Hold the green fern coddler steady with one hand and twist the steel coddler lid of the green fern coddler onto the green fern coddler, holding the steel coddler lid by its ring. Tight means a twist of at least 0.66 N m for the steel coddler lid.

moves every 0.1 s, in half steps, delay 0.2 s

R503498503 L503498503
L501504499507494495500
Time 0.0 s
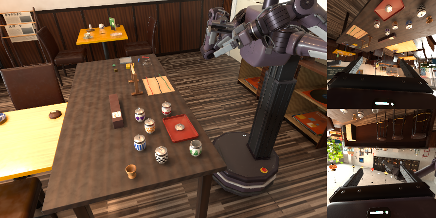C535 R567573507477516404597513479110e574626608 L553572455429559539451498413110e667571418

L502514491517486491500
L504526484529474480500
L503538476541462473497
L500550470551452468500
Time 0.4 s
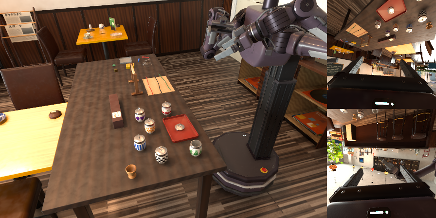C535 R567573507477516404597513480110e573626608 L553576452430559539462514409110e669571419

L500556467558448463496
L498560466559446462500
L497564465558444461500e501506501
Re503502500 L496566466556442462500e500510500
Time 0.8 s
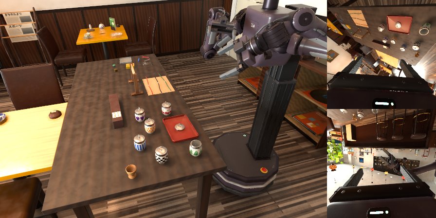C535 R567573507478516404597513480110e573626608 L553588445431562538507558419106e672572421

L494568465558442463496e499508499
L494572465558442463500e496504496
L491578465556442462500
L487580464555442464500
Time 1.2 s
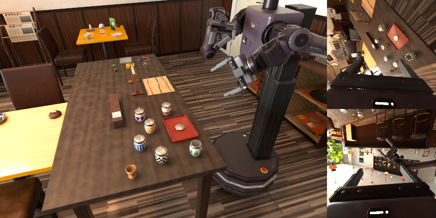C535 R567573507478516404597513480110e574626608 L551605436433564537554576465102e672574421

L484586464555440464497
L481590464555438464500
L481594464554438465500e467512480
L479596464551442468500e459514479
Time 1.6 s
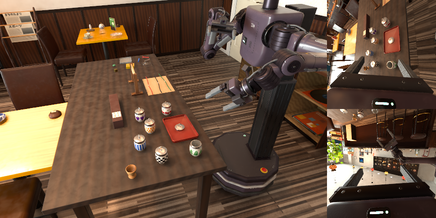C535 R567573507477516404597513479110e574626608 L547624428435567535576559528099e667574418

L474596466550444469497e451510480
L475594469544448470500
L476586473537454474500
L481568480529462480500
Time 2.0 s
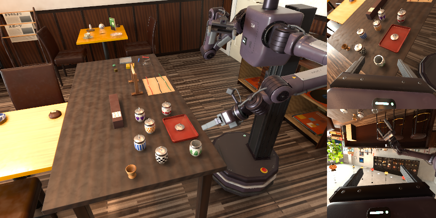C535 R567573507477516404597513479110e573626608 L541647420437570534563520575096e657577414

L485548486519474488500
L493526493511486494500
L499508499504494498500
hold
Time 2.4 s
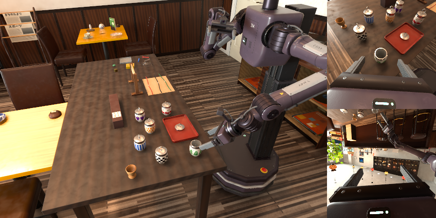C535 R567573507477516404597513480110e573626608 L538659416438571533547500588096e649577411

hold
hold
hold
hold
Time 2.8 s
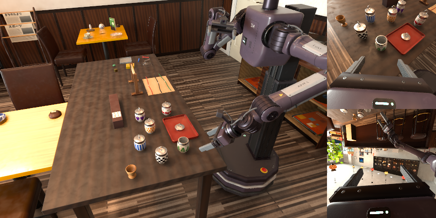C535 R567573507477516404597513480110e573626608 L538659416437571533546500589096e649577411

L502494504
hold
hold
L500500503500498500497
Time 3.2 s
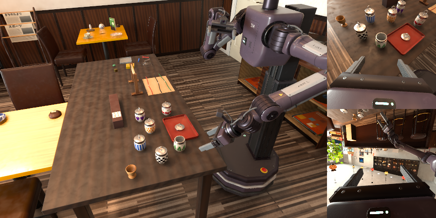C535 R567573507477516404597513480110e573626608 L537658416437571533546500589096e649577411

L485504511499492499500
L468510520499484499500
L449518529499476499500
L435526535499470499490
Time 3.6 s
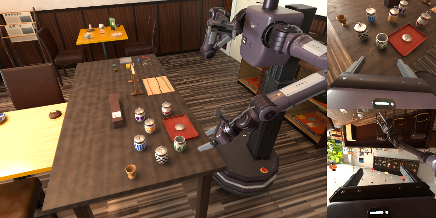C535 R567573507477516404597513480110e573626608 L534660418436571528541500591093e646577411

L431530537500468500500
L432530536501470501500
L442528531500476503500
L454526523499482501500
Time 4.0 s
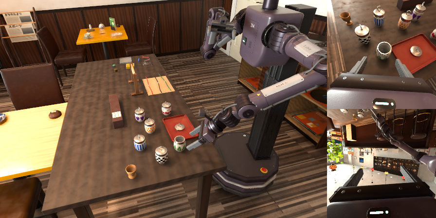C535 R567573507477516404597513479110e573626608 L518667425432572513519499598083e630576409

L468520514499488501500
L479514508499494501460
L490508505500498500460
L499502501500498500460
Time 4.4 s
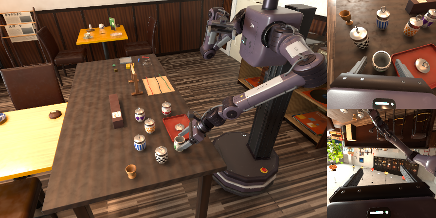C535 R567573507477516404597513479110e573626608 L510672428430571506509500600083e618577411

hold
L503498503500500500460
L501498501500500500460
L501498501500500500490
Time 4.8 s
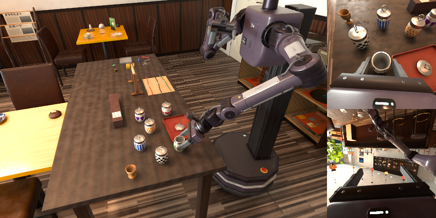C535 R567573507477516404597513480110e573626608 L510673428430571506508500600054e618577411

L501498501500500500490
L501498501500500500490
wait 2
L502482507
L503464514
L506450535
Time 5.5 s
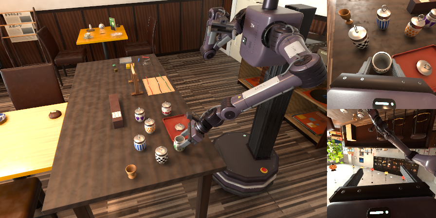C535 R567573507478516404597513480110e573626608 L510672429430571506508500600053e618577411

L508446559
L511454583
L514466597
L513476604
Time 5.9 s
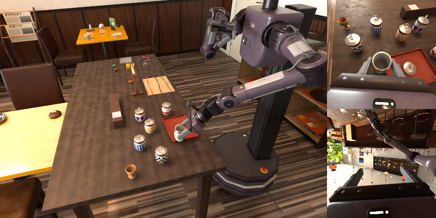C535 R567573507478516404597514480110e573626608 L511661441430571506508500600053e621575410

L515484606
L516490607
L518496608
L515498608
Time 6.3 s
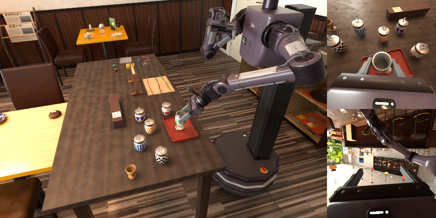C535 R567573507477516404597513479110e573626608 L514658464430571506508500600053e614576412

L516504607500502500500
L515510606e417512540
L516518604e412514549
L514526591e422522553
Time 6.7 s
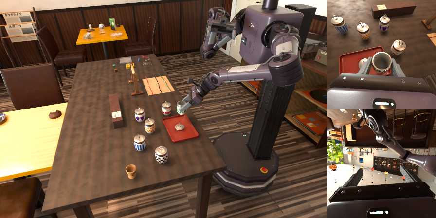C535 R567573507477516404597513479110e573626608 L517659488430571506509500600053e597578418

L513534574e439528552
L509536549e459524536
L505530524
L505518507
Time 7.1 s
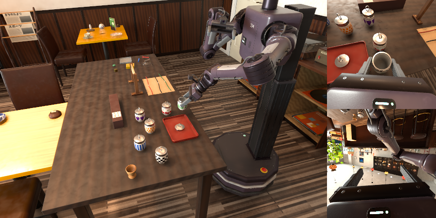C535 R567573508477516404597513479110e573626608 L518667504430571506509500600053e583583428

hold
hold
hold
L501504501
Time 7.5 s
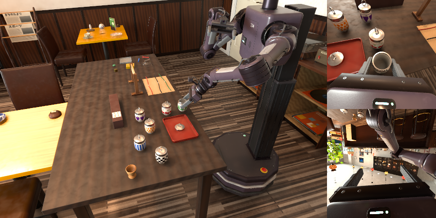C535 R567573507478516404597513480110e573626608 L519669505430571506509500600053e582584429

L501512501
L501516501
L501514501499500501531
L501508501
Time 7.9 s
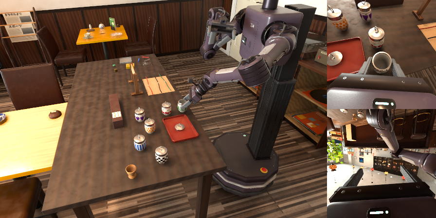C535 R567573507477516404597513479110e573626608 L519672505430571506509500600053e582585430

hold
hold
hold
hold
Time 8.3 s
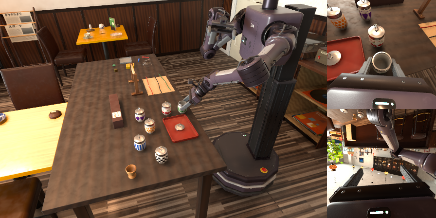C535 R567573507477516404597513480110e573626608 L518673505430571506509500600066e581586430

hold
hold
R501500501500500497500 L504498501
R497510506498502485500e505502518 L507492501
R492522509496506469500e508496548 L513488501
